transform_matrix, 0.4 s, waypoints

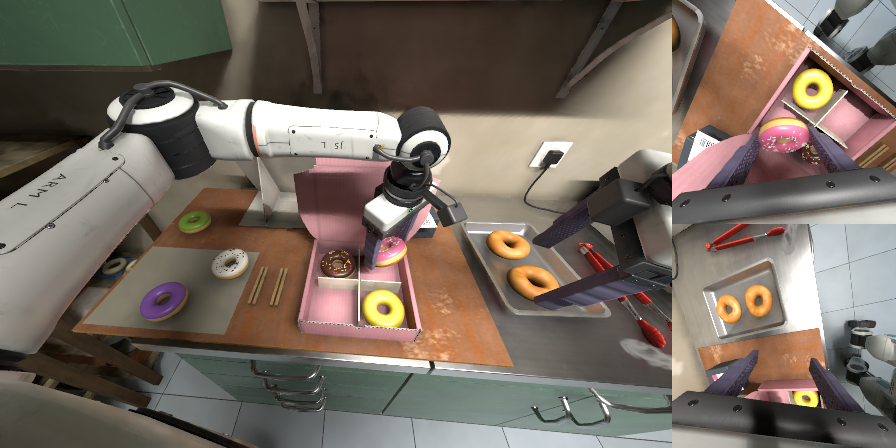R 432 -225 209, 25 5 -97, -96 16 -24, 93. L 491 7 116, 16 3 -99, -82 56 -11, 88. Base. Head 16 42. Camera 151 23 482, 72 20 -67, 27 -96 0
right matrix: -0.141 -0.957 0.255 0.432 -0.986 0.158 0.049 -0.225 -0.087 -0.244 -0.966 0.209; gripper: 0.093
left matrix: -0.550 -0.820 0.155 0.491 -0.827 0.561 0.033 0.007 -0.115 -0.110 -0.987 0.116; gripper: 0.088
base: 0.000 0.000 0.000
head: 0.275 0.732

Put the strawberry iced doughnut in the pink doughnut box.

right matrix: -0.141 -0.957 0.254 0.432 -0.986 0.158 0.049 -0.225 -0.087 -0.244 -0.966 0.209
left matrix: -0.550 -0.820 0.160 0.498 -0.827 0.561 0.032 0.008 -0.116 -0.114 -0.987 0.096; gripper: 0.086
head: 0.273 0.733
